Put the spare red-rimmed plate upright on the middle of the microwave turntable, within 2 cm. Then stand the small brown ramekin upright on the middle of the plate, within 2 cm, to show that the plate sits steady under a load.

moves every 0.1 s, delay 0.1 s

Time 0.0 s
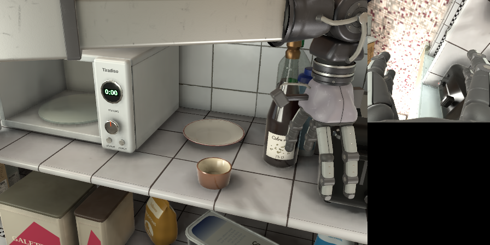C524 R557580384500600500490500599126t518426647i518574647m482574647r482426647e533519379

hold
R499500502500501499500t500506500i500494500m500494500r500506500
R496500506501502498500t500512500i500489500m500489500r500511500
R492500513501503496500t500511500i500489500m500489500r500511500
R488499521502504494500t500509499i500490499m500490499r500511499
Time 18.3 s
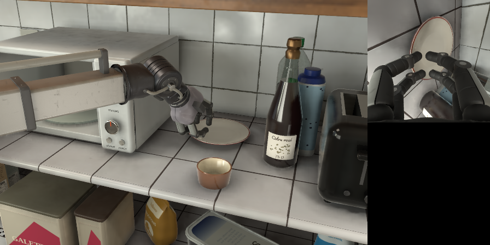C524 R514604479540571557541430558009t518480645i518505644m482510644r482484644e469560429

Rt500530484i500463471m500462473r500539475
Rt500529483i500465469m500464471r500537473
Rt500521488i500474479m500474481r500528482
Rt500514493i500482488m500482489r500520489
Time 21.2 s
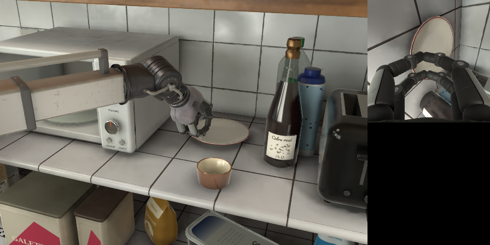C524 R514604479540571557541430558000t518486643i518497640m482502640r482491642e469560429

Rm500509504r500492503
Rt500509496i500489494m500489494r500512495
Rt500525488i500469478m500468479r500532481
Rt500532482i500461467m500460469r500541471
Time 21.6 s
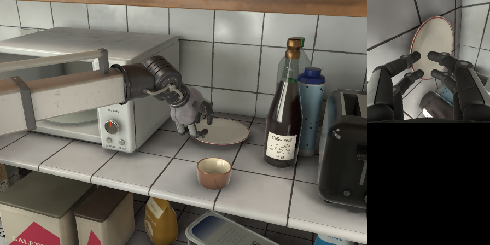C524 R514604479540571557541430558007t518481644i518504643m482509643r482485644e469560429

Rt500521488i500473478m500472480r500529481
Rt500515492i500481486m500481488r500521488
Rt500508496i500489493m500490494r500512494
Rt500501499i500498499m500498499r500503499
Rt500494502i500507504m500507504r500493503
Rt500492503i500510505m500511505r500490504
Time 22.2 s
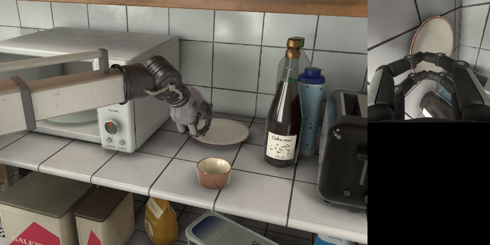C524 R514604479540571557541430558000t518486642i518498640m482503640r482491641e469560429

Rt500495502i500507504m500507503r500493503
Rt500512495i500484490m500484491r500516492
Rt500528485i500466473m500465475r500536477
Rt500530483i500464468m500463471r500539472
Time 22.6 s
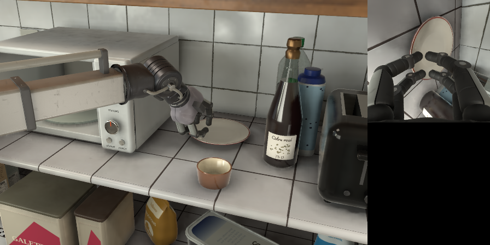C524 R514604479540571557541430558000t518486642i518498640m482503640r482491641e469560429

Rt500523486i500471476m500471478r500531478
Rt500517491i500479485m500479486r500523486
Rt500510495i500486491m500487492r500515492
Rt500503498i500495497m500496498r500506497
Rt500496501i500504502m500505502r500497502
Rt500491503i500511506m500512506r500489505
Rm500511505r500490504
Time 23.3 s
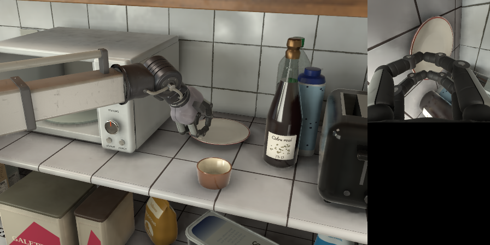C524 R514604479540571557541430558000t518485643i518499640m482504640r482489642e469560429

Rt500507498i500492496m500491496r500509496
Rt500524488i500470478m500469479r500532481
Rt500532481i500461466m500460468r500541470
Rt500523487i500471476m500471478r500530479
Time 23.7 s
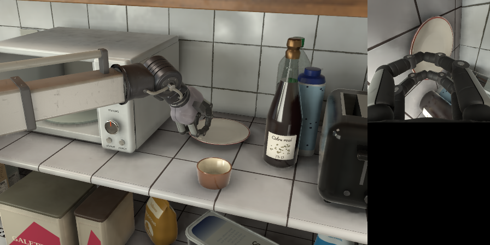C524 R514604479540571557541430558000t518487642i518497639m482502639r482492641e469560429

Rt500516491i500480485m500479486r500522486
Rt500510495i500488492m500488493r500514493
Rt500503499i500496498m500496499r500505498
Rt500496502i500505503m500505503r500496503
Rt500491503i500511506m500511505r500489505
Rr500490504
Rt500503499i500496498m500497498r500504498
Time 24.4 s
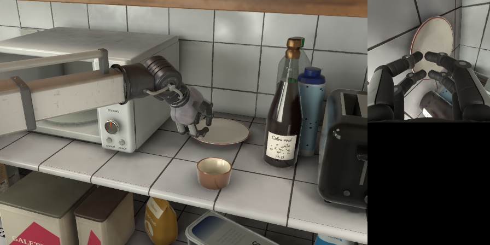C524 R514604479540571557541430558007t518481644i518504643m482508643r482485644e469560429

Rt500521491i500474483m500474485r500527485
Rt500532481i500460466m500460469r500542470
Rt500525485i500469473m500468475r500533476
Rt500519489i500476481m500476483r500526483
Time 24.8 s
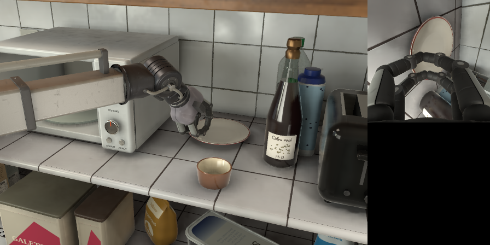C524 R514604479540571557541430558000t518487642i518496639m482501639r482492640e469560429

Rt500513493i500484489m500484490r500518490
Rt500506497i500492495m500492496r500510495
Rt500499500i500501501m500501501r500501500
Rt500492503i500510505m500510505r500491504
Rt500492503i500511506m500511505r500489504
Rt500496502i500506504m500506503r500494503
Rt500515494i500482490m500482490r500518491
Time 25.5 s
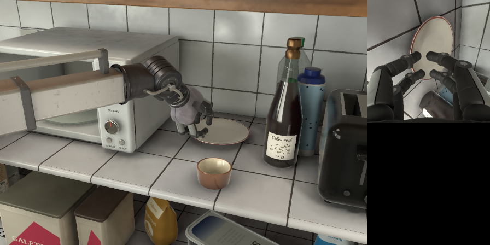C524 R514604479540571557541430558010t518479645i518505644m482510644r482483644e469560429

Rr500522490
R501500498t500507498i500496497m500494497r500509497
R502499497t500493503i500519505m500515505r500490504
R503499496t500489504i500526506m500522506r500484505
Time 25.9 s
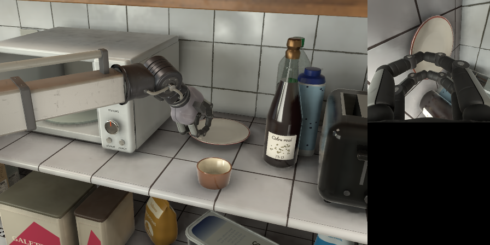C524 R514604478540571557541430558000t518487643i518499641m482503640r482491642e469560429

R503499496i500522505m500519505r500486504
R502500496500500500500t500495501i500512502m500510502r500492502
R501500497t500500501m500503501r500498501
Rt500501500i500501500
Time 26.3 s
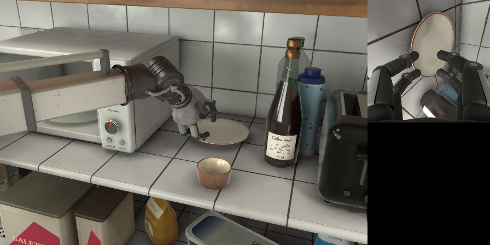C524 R515604476540571557541430558030t518476646i518523646m482523646r482477646e470560427

Ri500499500m500499500r500501500
Rt500501500m500499500
hold
Rt500501500r500501500
Rt500501500i500499500m500499500r500502500
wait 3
R500501500
R500507500e500508500
R500516500e500516500
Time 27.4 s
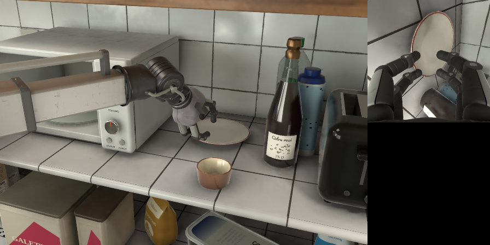C524 R515604476540571557541430558027t518479646i518521646m482521646r482479646e470560427

R500522500e500522500
R500522500e500522500
R500515500e500516500
R500507500e500507500
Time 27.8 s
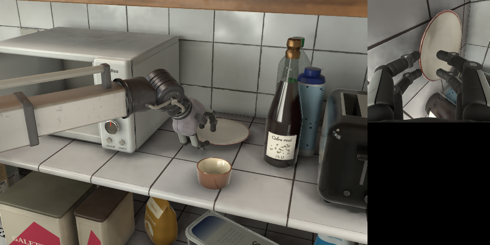C524 R515611476540571557541430558027t518479646i518521646m482521646r482479646e470568427

hold
hold
hold
hold
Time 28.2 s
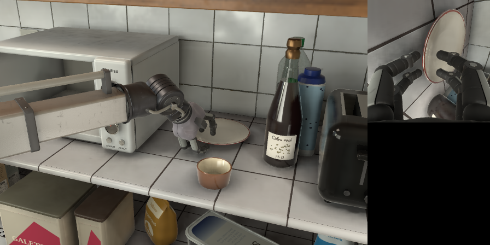C524 R515613476540571557541430558027t518479646i518521646m482521646r482479646e470569427

R501501501
R502502503499500501500
R504502505
R505502507499500500500
R504501507
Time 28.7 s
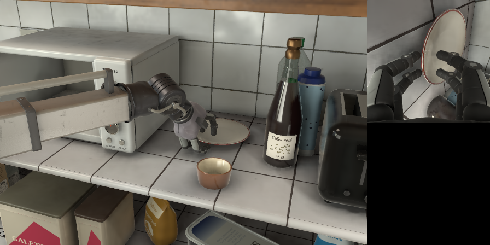C524 R516614477540572557542431559027t518479646i518521646m482521646r482479646e471569428

R504501506
R503500504
R502500503
hold
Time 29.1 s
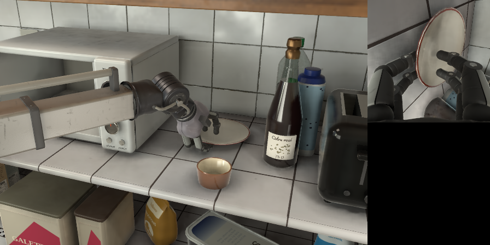C524 R518614480540572556542431559027t518478647i518521646m482521646r482479646e473569431

Rt500501500
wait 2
R501501501
R501501501500500501500
R501501502t500501500
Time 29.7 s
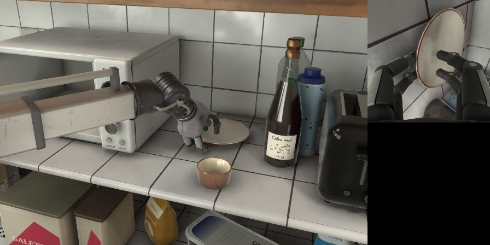C524 R518614480540572556542431559027t518479647i518521646m482521646r482479646e473570431

R502500503
R502501503
hold
hold
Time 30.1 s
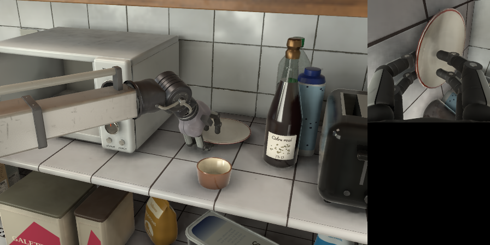C524 R519614481539573556542432559026t518479647i518521646m482521646r482480646e474569433

Ri500498500m500498500r500502500
Ri500495500m500496500r500504500
hold
Ri500495500m500496500r500504500
Ri500495500m500496501r500499500
Ri500495500r500499500
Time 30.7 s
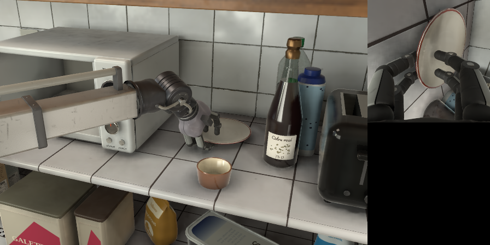C524 R519614481539573556542432559021t518480647i518517646m482518646r482482647e474569433

Ri500495500m500496500
Ri500495500m500494500
Ri500495500m500494500
Ri500495500m500495500
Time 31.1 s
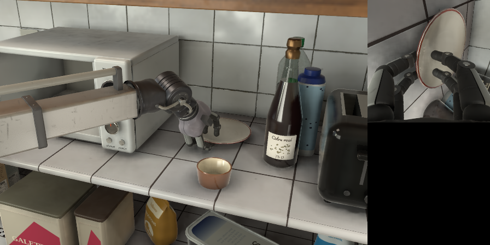C524 R519614481539573556542432559015t518480647i518511647m482513647r482481647e474569433

Ri500495500m500494500
Rt500501500i500498500m500497500r500501500
Rt500515495i500482490m500481490r500520492
Rt500503500i500498500m500497500r500503500
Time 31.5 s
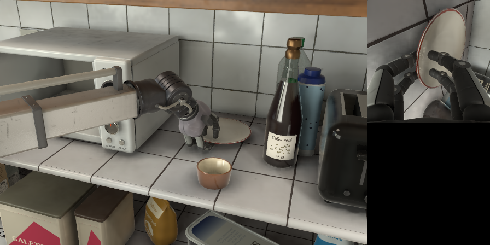C524 R519614481539573556542432559010t518480647i518506647m482507647r482481647e474569433

Rt500505498i500493497m500492497r500508497
Rt500517492i500476485m500476485r500525487
Rt500530483i500462469m500461468r500541472
R500500500t500532480i500460464m500460464r500544468
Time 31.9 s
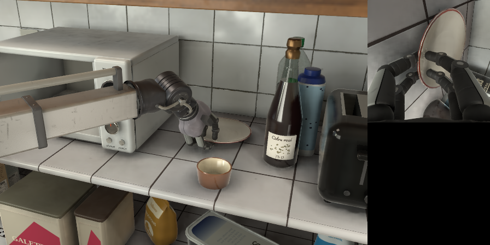C524 R519614481539573556542431559001t519484646i518501645m482501645r482486646e474569433

Ri500461465
R500502500499500500500r500543469
hold
hold
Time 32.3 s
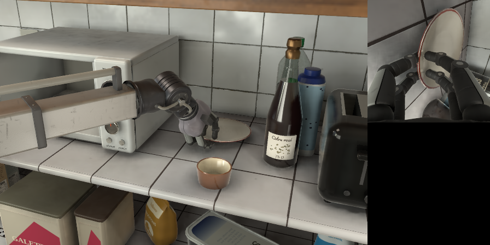C524 R519614481540572557542431559000t519485645i518501644m482501645r482487645e474569432

R500500500
R500494500e501491502
R500486500e501484501
R500481499e501479501
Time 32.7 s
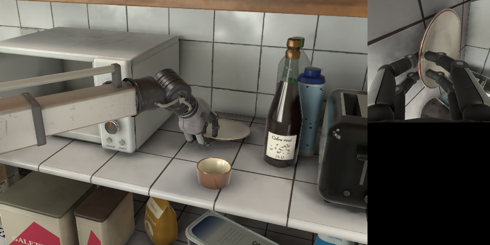C524 R519611482540572557542430558000t519486645i518501644m482501645r482487645e474568432

R500481500t499529482i500460464r500541470e501478502
R500487500e501485502
Rt500528484m500459464r500540472
R500499500
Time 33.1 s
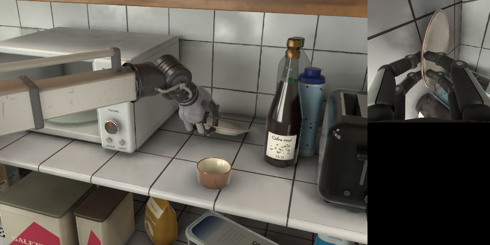C524 R519605481540573556542431559000t518487644i518500644m482501645r482489644e474560433

hold
hold
R499497499501500499500
R499493499503500498500
R498488497506500496500
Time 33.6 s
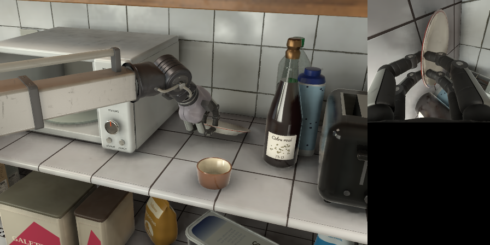C524 R519604481540572557542431559000t519487644i518500644m482501645r482488644e474560432

R497483495509500493500t499527484m500459462
R491481487511500492500
R486480478511501493500t499526485i500459462m500458461r500539473
R479480467510501493500
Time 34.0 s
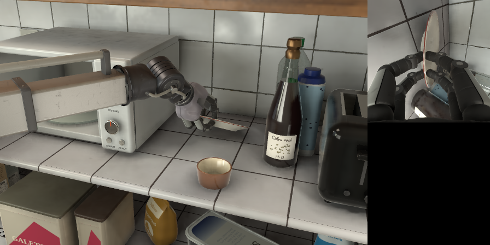C524 R517598479545562564536422551000t518488643i518501645m482502645r482489644e469560426

R475482460509501493500
R473483457508500494500
R473484456507499495500
R472486457505499496500
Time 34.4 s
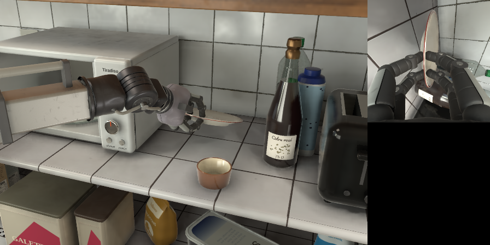C524 R507591463551549571529413540000t518488643i518501645m482502645r482489644e455560407

R472488456504498497500
R471490456504496497500
R471492457504495498500t500526486m500458460r500539474
R470493456503493498500
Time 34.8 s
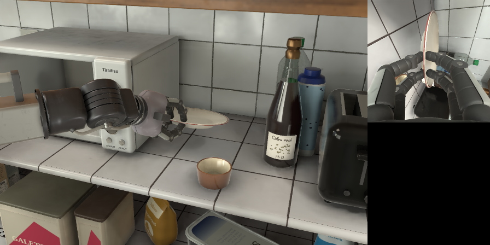C524 R496586444550542575523409535000t518488643i518501645m482502645r482489644e442560387

R469494457503491498500
R467495459502488499500
R465496462502486499500
R465496469502484499500
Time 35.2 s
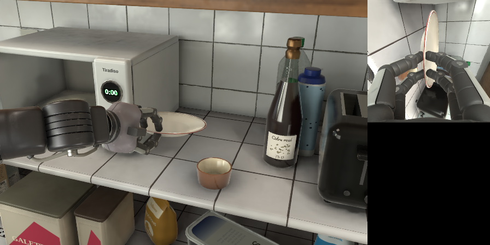C524 R482583426541538583517408534000t519488644i518501645m482502645r482489644e433560367

R464496477502482499500i500459461m500457459
R464496487502481499500
R465497496502481500500
R465498503501481500500
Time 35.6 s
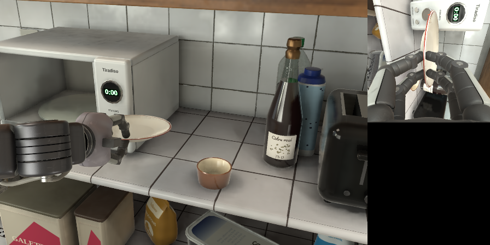C524 R466582416519536591507407535000t519488644i518501645m482502645r482489644e429560355

R464499508501481500500
R462499514500481500500t500525487i500459460m500457458r500538475
R461500518500481501500
R460501522500482501500
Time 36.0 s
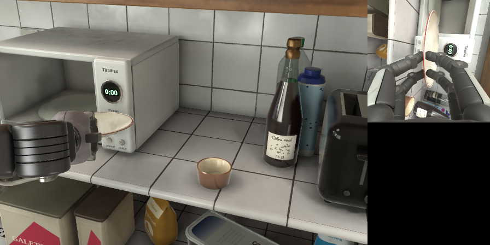C524 R449582419494535593497406535000t519488644i518501645m482502645r482489644e429560356

R458501527500482500500
R460501532500485500500
R463501537499488500500
R469502543499493500500
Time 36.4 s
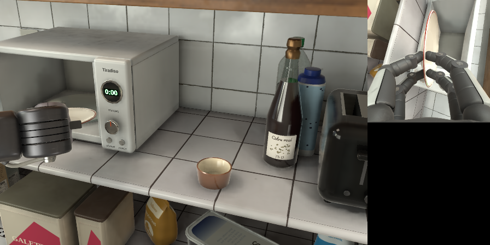C524 R431582430471537588488407535000t519487644i518501644m482502645r482489644e426560367

R475502546499498499500
R481501548500503499500
R486501550500507500500
R489502553499511500500i500458459m500457456
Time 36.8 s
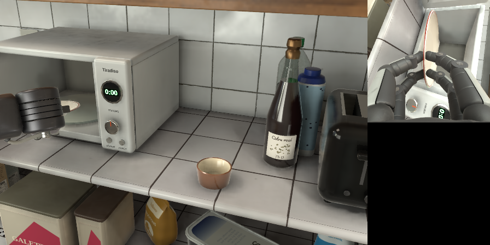C524 R419584449467539586485408536000t519487644i518501644m482502645r482489644e418560384

R491503553499514500500
R492503552499516500500
R494503551498518500500
R495504550498519500500
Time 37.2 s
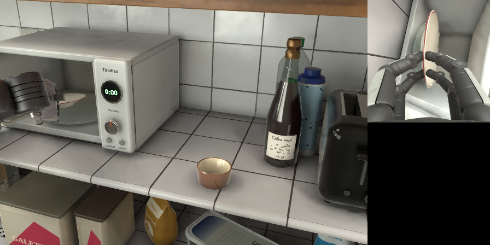C524 R415585471483542589492409541000t519487644i518501645m482502645r482489644e407560400

R496505549497519500500
R497506546497519500500t499524488r501538476
R497506544497519500500
R497505539497516500500
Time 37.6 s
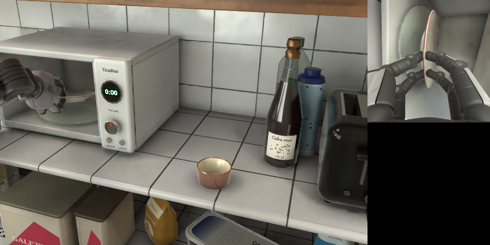C524 R414589492506547588503412546000t519487644i518500644m482502645r482489644e395560418

R498505532498513501500
R499506524497509501500
R499508518495506501500
R500510512495503502500
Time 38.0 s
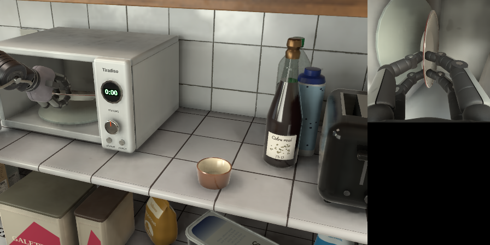C524 R413592506523552583513414550000t518487644i518500644m482502645r482489644e387560433

R501510506495501502500
R501509502495500502500i500458458m500457455r501537477
R501508501495500501500
R500508501495500501500
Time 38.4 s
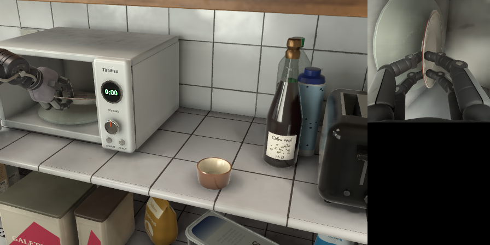C524 R413596509523559577517419556000t518487644i518500644m482501645r482488644e387560440

R500509501495500502500
R500509500495500502500
R500509500495500501500t500527486i500460460m500458458r501539475
R500508500495500501500
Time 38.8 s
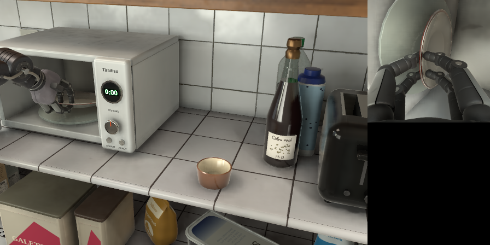C524 R413600509522565573519424562000t518485645i518499644m482500644r482487645e388560442

R500507500495500502500
R500505500497500501500
Rt499529484i500461460m500459459r501541473
hold
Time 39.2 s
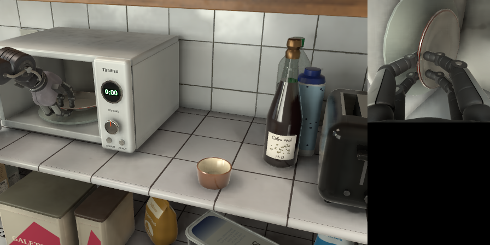C524 R413602509521569569520428566000t519484646i518499644m482500644r482486646e389560444

hold
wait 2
Rt500516493i500477483m500475482r500523489
Rt501500500i500499500m500499500r500501500
Rt500499500i500501500m500501500r500499500
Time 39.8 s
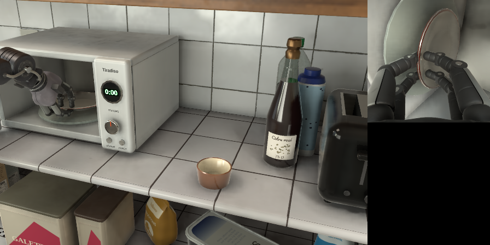C524 R413602509521569569520428566000t518484646i518499644m482500644r482486646e389560444

Rt500499500i500502500m500502500r500499500
R500501501t499498499i500502499m500502499r500500499
Rt500498500i500502500m500502500r500499500
Rt500491500i500514501m500514501r500492500
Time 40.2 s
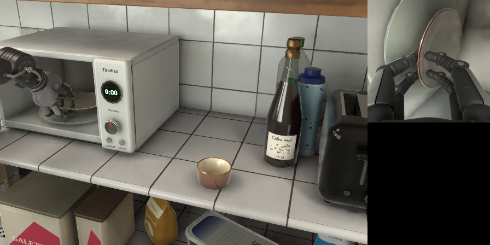C524 R413603509521570569520428567004t518481646i518501644m482503644r482483646e389560445

Rt500490500i500520502m500518502r500491500
Rt500492500i500518502m500516502r500491500
Rt500498500m500510501
R500500498t500499501i500505501m500505501r500501500
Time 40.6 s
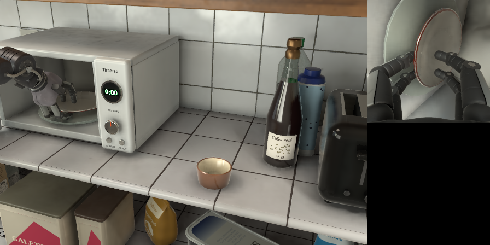C524 R413603509521570569520428567031t518473646i518519646m482519646r482474647e389560445

R499500496t500500501
R498500493t500504500r500503500
R497500490t500509498i500487496m500486496r500514496
R496499488t500522492i500469486m500469486r500531487
